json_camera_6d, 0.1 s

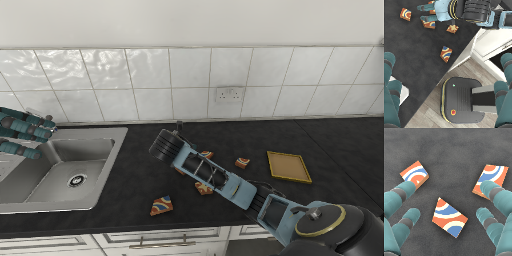R -37 88 639, 11 19 98, 99 10 -13, 70, tips 19 -43 131, 19 43 132, -19 43 132, -19 -43 132. L -298 16 341, 72 35 60, 59 14 -80, 112, tips 19 66 131, 19 -66 131, -19 -66 131, -19 66 131. Base. Camera 520, 0 -82 -58
{"right": {"position": [-0.037, 0.088, 0.639], "rotation": [0.121, -0.977, 0.176, 0.987, 0.098, -0.130], "gripper": 0.070, "thumb": [0.019, -0.043, 0.131], "index": [0.019, 0.043, 0.132], "middle": [-0.019, 0.043, 0.132], "ring": [-0.019, -0.043, 0.132]}, "left": {"position": [-0.298, 0.016, 0.341], "rotation": [0.366, -0.924, 0.107, 0.589, 0.141, -0.795], "gripper": 0.112, "thumb": [0.019, 0.066, 0.131], "index": [0.019, -0.066, 0.131], "middle": [-0.019, -0.066, 0.131], "ring": [-0.019, 0.066, 0.131]}, "base": [0.000, 0.000, 0.000]}

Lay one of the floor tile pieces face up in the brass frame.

{"right": {"position": [-0.035, 0.094, 0.642], "rotation": [0.267, -0.948, 0.172, 0.934, 0.211, -0.288], "gripper": 0.071, "thumb": [0.019, -0.043, 0.131], "index": [0.019, 0.044, 0.132], "middle": [-0.019, 0.044, 0.132], "ring": [-0.019, -0.044, 0.132]}, "left": {"position": [-0.298, 0.016, 0.341], "rotation": [0.366, -0.925, 0.106, 0.589, 0.142, -0.796], "gripper": 0.112, "thumb": [0.019, 0.066, 0.131], "index": [0.019, -0.066, 0.131], "middle": [-0.019, -0.066, 0.131], "ring": [-0.019, 0.066, 0.131]}, "base": [0.000, 0.000, 0.000]}
